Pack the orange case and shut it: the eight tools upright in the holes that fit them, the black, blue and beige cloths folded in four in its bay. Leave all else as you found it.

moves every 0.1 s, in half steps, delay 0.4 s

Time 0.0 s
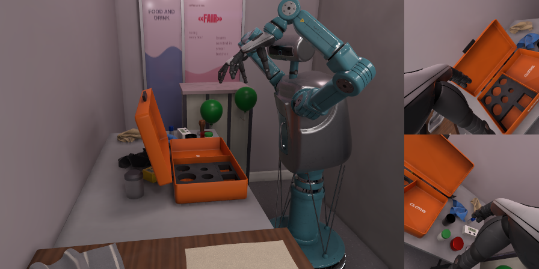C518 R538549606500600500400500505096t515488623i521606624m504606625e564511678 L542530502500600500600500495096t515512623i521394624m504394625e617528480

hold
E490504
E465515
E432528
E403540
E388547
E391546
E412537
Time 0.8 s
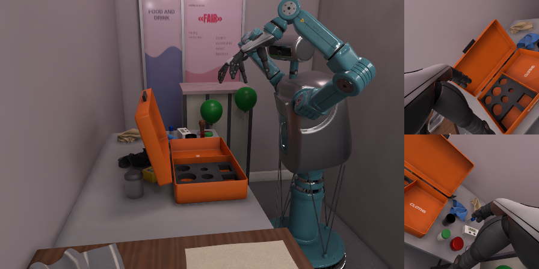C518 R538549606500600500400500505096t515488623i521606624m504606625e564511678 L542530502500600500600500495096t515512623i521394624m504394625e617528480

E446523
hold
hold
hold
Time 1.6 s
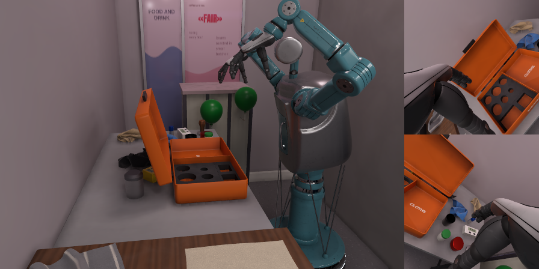C518 R538549606500600500400500505096t515488623i521606624m504606625e564511678 L542530502500600500600500495096t515512623i521394624m504394625e617528480

E515499
E540497
E572494
E602492
E626490
E642489
E648489
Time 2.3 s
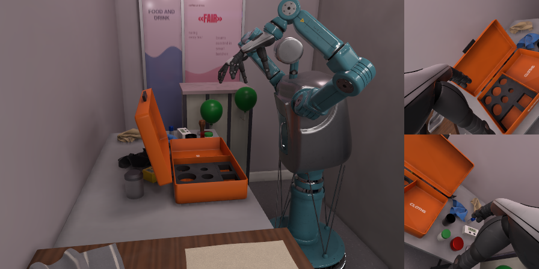C518 R538549606500600500400500505096t515488623i521606624m504606625e564511678 L542530502500600500600500495096t515512623i521394624m504394625e617528480

E644489
E629490
E604492
E572494
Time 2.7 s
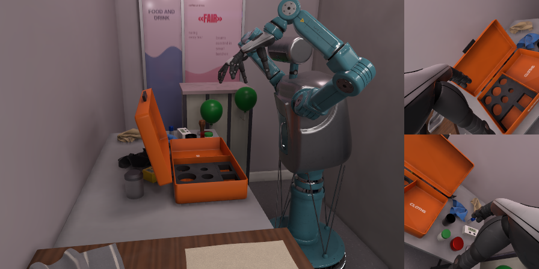C518 R538549606500600500400500505096t515488623i521606624m504606625e564511678 L542530502500600500600500495096t515512623i521394624m504394625e617528480

hold
hold
hold
hold
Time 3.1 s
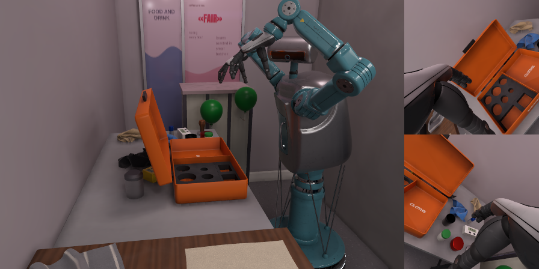C518 R538549606500600500400500505096t515488623i521606624m504606625e564511678 L542530502500600500600500495096t515512623i521394624m504394625e617528480

hold
hold
hold
E495505
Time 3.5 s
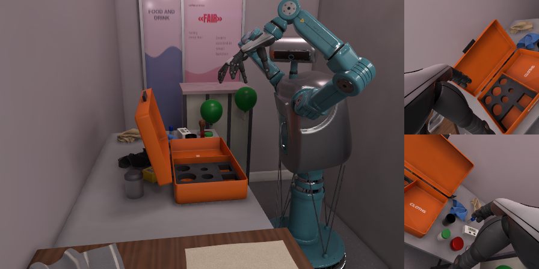C518 R538549606500600500400500505096t515488623i521606624m504606625e564511678 L542530502500600500600500495096t515512623i521394624m504394625e617528480

E474523
E443549
E411576
E391594
E387597
E401585
E432559
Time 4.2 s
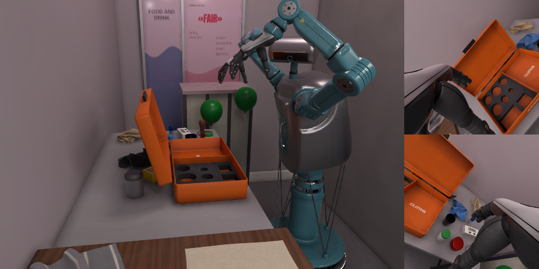C518 R538549606500600500400500505096t515488623i521606624m504606625e564511678 L542530502500600500600500495096t515512623i521394624m504394625e617528480

hold
hold
hold
hold
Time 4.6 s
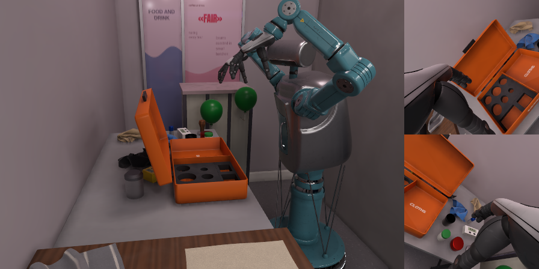C518 R538549606500600500400500505096t515488623i521606624m504606625e564511678 L542530502500600500600500495096t515512623i521394624m504394625e617528480

hold
hold
hold
R502494501 L502494501
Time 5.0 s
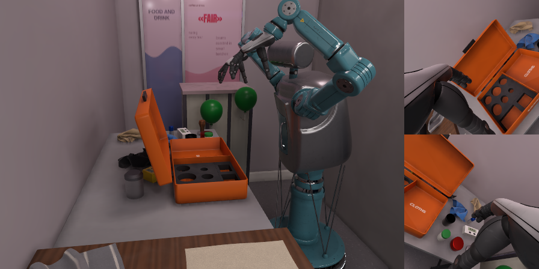C518 R538549606500600500400500505096t515488623i521606624m504606625e564511678 L542530502500600500600500495096t515512623i521394624m504394625e617528480

R503480499e490498498 L504482500e504484500
R504464500e487490494 L504466500e507466499
R504452500499500502500e493480495 L504452500499500502500e508450501
R503448499e498474495 L503446499e508446506
R500452500e502472494 L500450500e508446506
R497458501e503470497 L500458500e507452503
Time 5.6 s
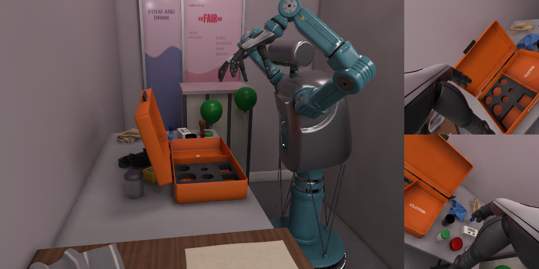C518 R538546606500600500400500505096t515488623i521606624m504606625e564510678 L543527502500600500600500495096t515512623i521394624m504394625e617527481

R500462500e503470497 L500462500e506456501
R500462500e503470497 L498460499e506454501
R497462501e503468497 L497460501e506452502
R497462501e503470497 L496462500e506454502
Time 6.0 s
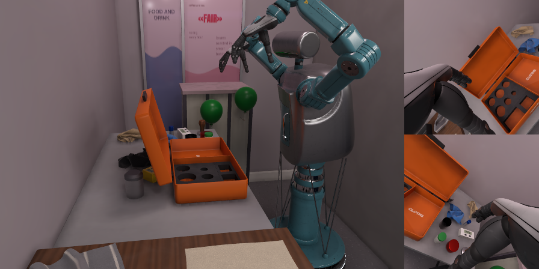C518 R538535606499600500400499505096t515488623i521606624m504606625e563505677 L543516502500600499600500495096t515512623i521394624m504394625e619515482

R496472500501500498500e501474498 L496472500e503460497
R496486498e496486498 L496486500501500498500e502476494
R498498499
L498502499
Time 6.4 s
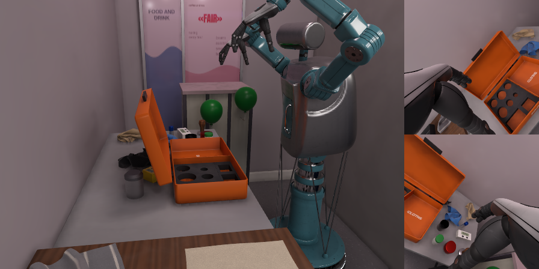C518 R538527606499600500400499505096t515488623i521606624m504606625e564499676 L543507502500600499600500495096t515512623i521394624m504394625e620505482

hold
hold
hold
L500498500 B502504502
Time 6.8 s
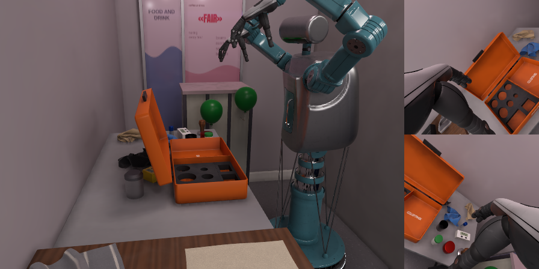C518 R538525606500600500400500505096t515488623i521606624m504606625e564495676 L542505502501600500600499495096t515512623i521394624m504394625e620499481

B506513506
B511525512
R497500492 B516535517
B520544521
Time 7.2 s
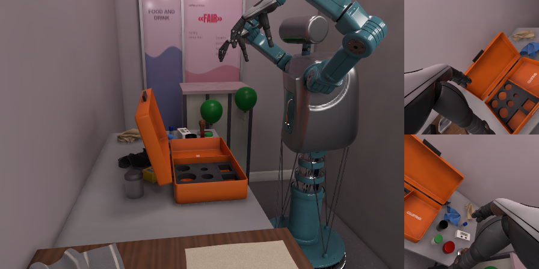C518 R538524606500600500400500505096t515488623i521606624m504606625e564495676 L542505502500600500600500495096t515512623i521394624m504394625e620500481

B523551525
B524555527
B525556527
B524555526
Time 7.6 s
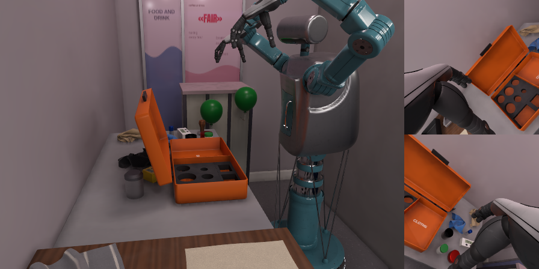C518 R532524590500600500400500500096t515488623i521606624m504606625e556495664 L540504486500600500600500499096t515512623i521394624m504394625e619499471

B523551525
B520545522
B516536518
B512526513
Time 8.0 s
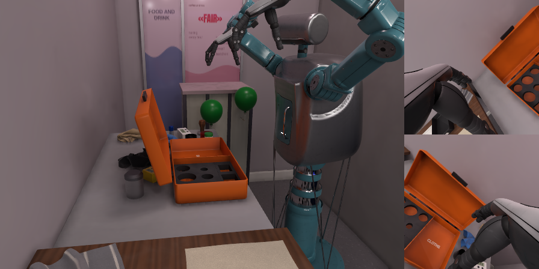C518 R521524556500600500400500492096t515488623i521606624m504606625e541495633 L539505453500600500600500508096t515512623i521394624m504394625e619499446

B507516508
hold
hold
hold
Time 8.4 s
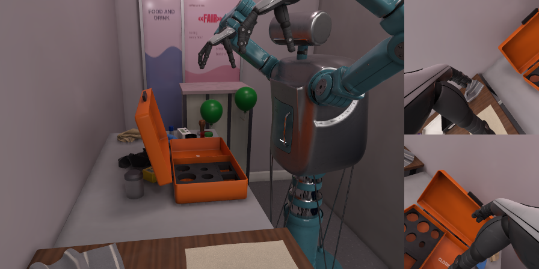C518 R516524530500600500401500486096t515488623i521606624m504606625e529495606 L540505428500600500599500514096t515512623i521394624m504394625e620500425

hold
hold
hold
hold
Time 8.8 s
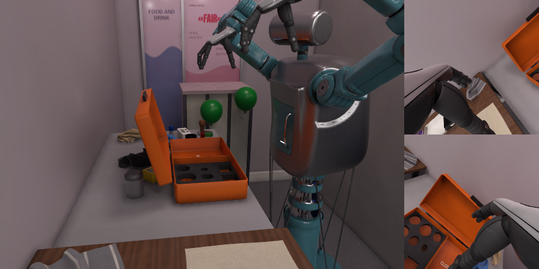C518 R515524527500600500401500485096t515488623i521606624m504606625e527495600 L540504426500600500599500515096t515512623i521394624m504394625e621499421

hold
hold
hold
E488494
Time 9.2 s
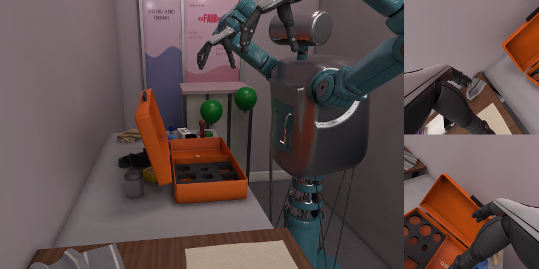C518 R515524527500600500401500485096t515488623i521606624m504606625e527495600 L540505426500600500599500515096t515512623i521394624m504394625e621499421

E462483
E428469
E398456
E380448
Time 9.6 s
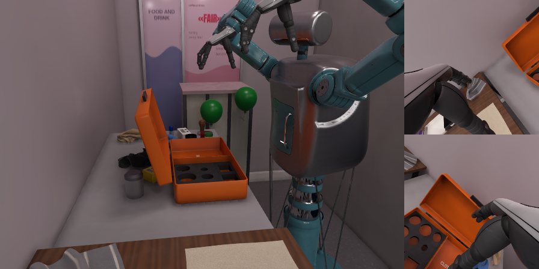C518 R515524527500600500401500485096t515488623i521606624m504606625e527495600 L540505425500600500599500515096t515512623i521394624m504394625e621499421

E379446
E394453
E424466
hold
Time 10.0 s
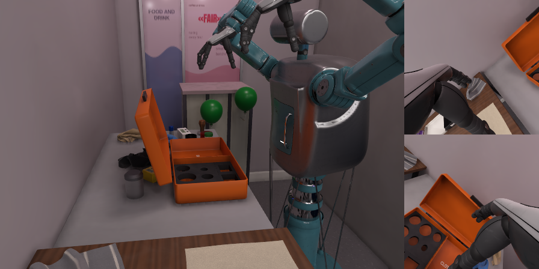C518 R515524527500600500401500485096t515488623i521606624m504606625e527495600 L540505425500600500599500515096t515512623i521394624m504394625e621499421

hold
hold
hold
hold
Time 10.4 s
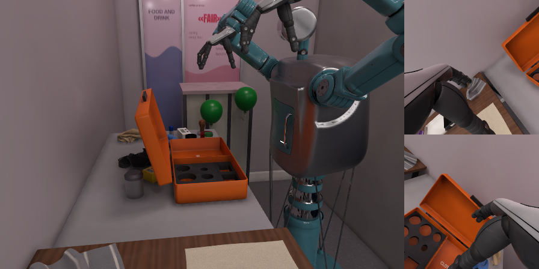C518 R515524527500600500401500485096t515488623i521606624m504606625e527495600 L540505426500600500599500515096t515512623i521394624m504394625e621499421

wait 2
R494512520t500505501i500495501m500495500e501498526
R486524542t500510501i500490501m500489500e504496552
R476532564t500511501i500488501m500488500e509496576
R474540575500498500500t500513500i500488500m500488500e505510587
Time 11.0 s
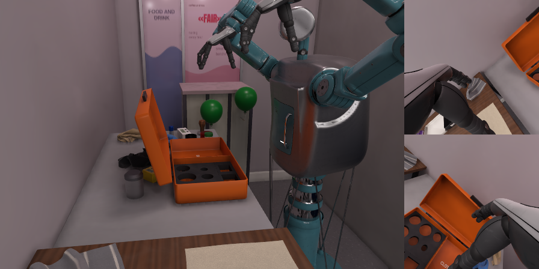C518 R515524527500600500401500485096t515488623i521606624m504606625e527495600 L540505426500600500599500515096t515512623i521394624m504394625e621499421

R471546581t500512500i500489500m500488500e499528588
R470548584t500512500i500489500m500488500
R470548584t500506500i500490500m500488500
R470546584500498500500t500509500i500496500m500498500
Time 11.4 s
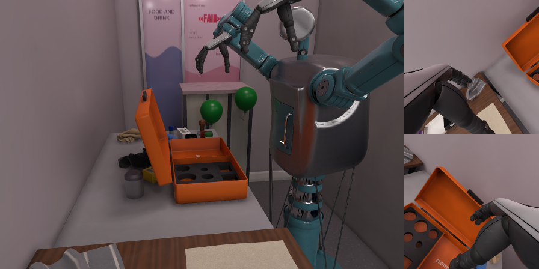C518 R512530537500600500401500485081t515498624i521594626m504595625e528495610 L540504426500600500599500515096t515512623i521394624m504394625e621499421

R470546584t500501500m500499500
R470546584t500504500i500498500m500498500
R470548584t500506499i500494499m500496499
R470548584t501518497i500486498m500492498
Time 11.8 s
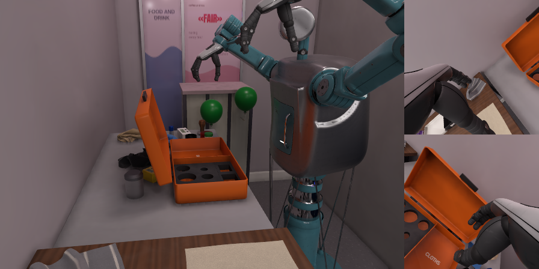C518 R505540554500600500401500484056t515510624i521581626m504581625e528503629 L540505426500600500599500515096t515512623i521394624m504394625e621499421

R470546584502498500500t500501500i500499500m500499500
R470546586i500504501
R472548585i500507501
R472548583
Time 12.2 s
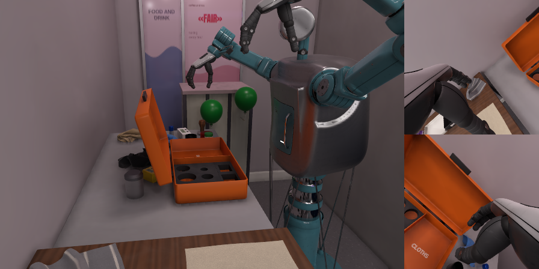C518 R499550572500600499402500483046t515517624i521577625m504579625e533514647 L540505425500600500599500515096t515512623i521394624m504394625e621499421

R470546584500498500500t500498500
R470548584
R467550582
R462550577
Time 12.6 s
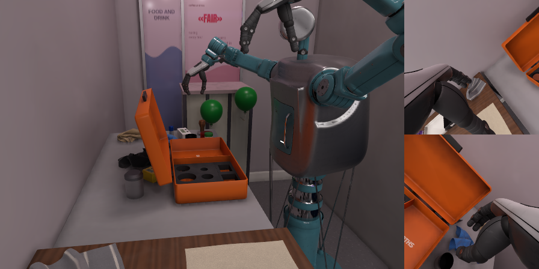C518 R493560590500600500402500482046t515517624i521578625m504578625e542526660 L540504426500600500599500515096t515512623i521394624m504394625e621499421

R457552570500498502500
R452556565
R445558560500498500500
R442558557500498500500
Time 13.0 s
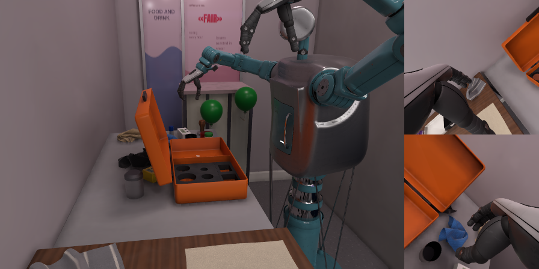C518 R486571608500600500402500481048t515515624i521578625m504578625e553534669 L540504426500600500599500515096t515512623i521394624m504394625e621499421

R442560555
R444560554500498502500
R447560549
R453560542e475506487
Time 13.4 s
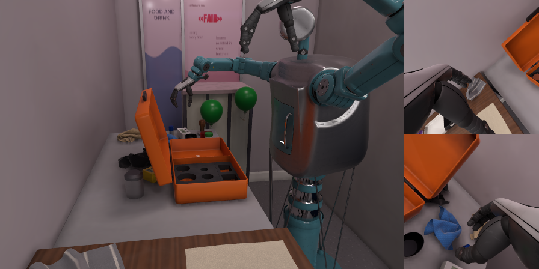C518 R475583622501600500402500479048t515515624i521578625m504578625e557538671 L540504426500600500599500515096t515512623i521394624m504394625e621499421

R467558529500498502500
R479552518
R488546511500500500500
R493534505
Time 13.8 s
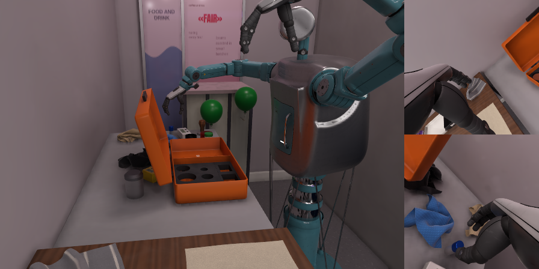C518 R463596633500600500403500478048t515515624i521578625m504578625e553540669 L540504426500600500599500515096t515512623i521394624m504394625e621499421

R496520503
R500506500
hold
hold
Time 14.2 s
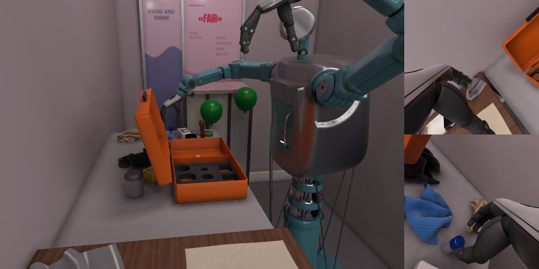C518 R459606637500600500403500477048t515515624i521578625m504578625e549542667 L540504426500600500599500515096t515512623i521394624m504394625e621499421

R500508500t500503500i500497500m500497500
R500516500t500504500m500499500
R500522498t501514498i500491499m500496499
R500524498t500502500i500498500m500499500
R500526500t501510499i500493499m500495500
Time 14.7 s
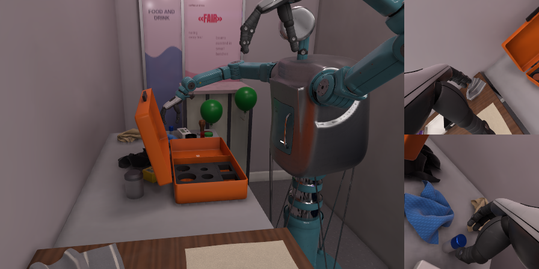C518 R459608637500600500403500477048t515515624i521578625m504578625e548543666 L540504426500600500599500515096t515512623i521394624m504394625e621499421

R500522502t499495501i500502501m500499501
R500516500i500502500
R500514500m500501500
Rt500497500
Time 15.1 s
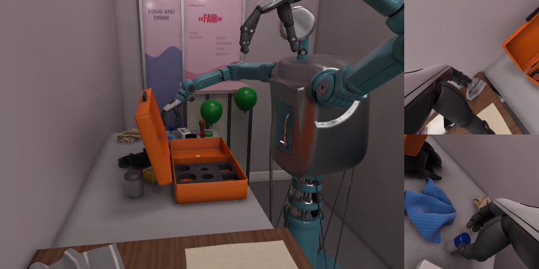C518 R459612637500600500403500477034t516524623i521572625m504575625e548544666 L540505426500600500599500515096t515512623i521394624m504394625e621499421

hold
hold
hold
Rt500503500i500498500m500497500
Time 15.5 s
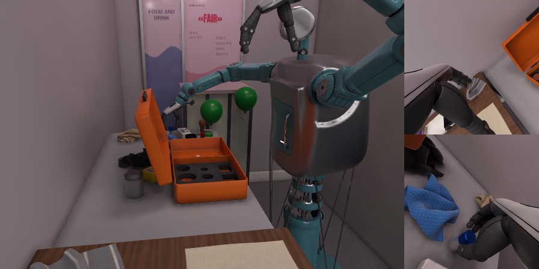C518 R459616637500600500403500477038t515520624i521573625m504574625e547545665 L540505426500600500599500515096t515512623i521394624m504394625e621499421

Rt500509500i500492500m500492500
Rt500512500i500489500m500488500
Rt500501500i500499500m500499500
Rt501507498i500496499m500498499
Rt500499500i500496500m500499500
Rt500505499i500496499m500497499
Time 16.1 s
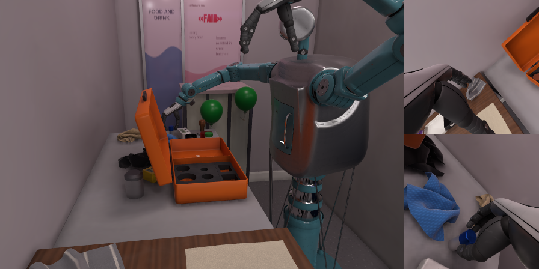C518 R459616637500600500403500477034t515522624i521572625m504571625e547546665 L540505426500600500599500515096t515512623i521394624m504394625e621499421

Rt501510498i500494499m500495499
Rt501517495i499492497m500495498
hold
Ri499491497m500494498
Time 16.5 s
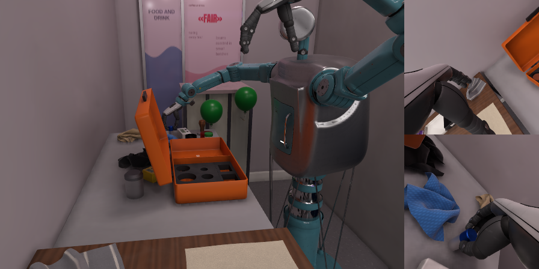C518 R459616637500600500403500477022t516528624i521565625m504566625e547545665 L540505426500600500599500515096t515512623i521394624m504394625e621499421

Rt501511497i500493498m500495499
hold
R500496500
R502478498
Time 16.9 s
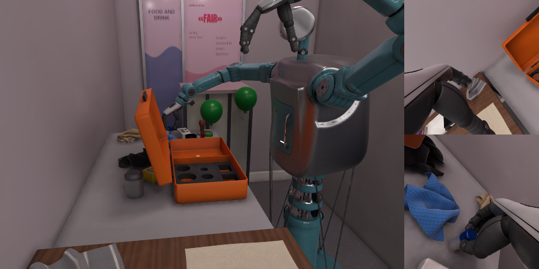C518 R459616637500600500403500477019t515530623i521564625m504565625e547545665 L540505426500600500599500515096t515512623i521394624m504394625e621499421

R504454497
R504432497
R505418495t501512497i499492498
R508416488t501514496i499491498m501494498
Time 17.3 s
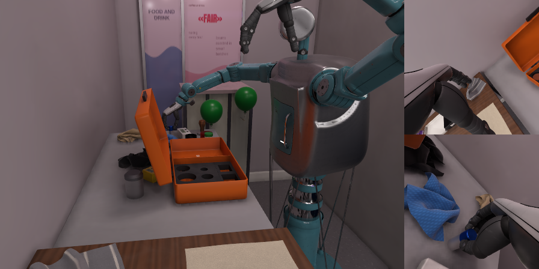C518 R459616637500600500403500477019t515530624i521564625m504564625e547545665 L540505426500600500599500515096t515512623i521394624m504394625e621499421

R511422482500498500500t501516495i499490497
R516444460500494500500t501517495i500489497
R525468440500488500500
R529486423500484500500e491488496
